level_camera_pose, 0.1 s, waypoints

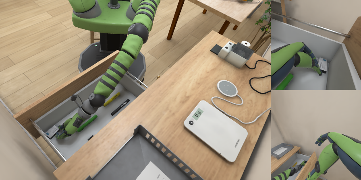R -363 352 673, 50 68 -54, -54 -25 -81, 118, tips 15 -28 141, 23 110 144, 6 110 144. L -276 829 319, -70 72 3, 9 5 99, 10, tips 16 -23 147, 16 -59 143, 6 -36 75. Camera 845, 9 81 58, 99 -12 0
R409588418550568446446475419118t500500500i500500500m500500500 L431707330430572503509505599010t500500500i500500500m500500500

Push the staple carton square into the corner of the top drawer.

L427707331427568503508505600016t498505500i500495501m500503506
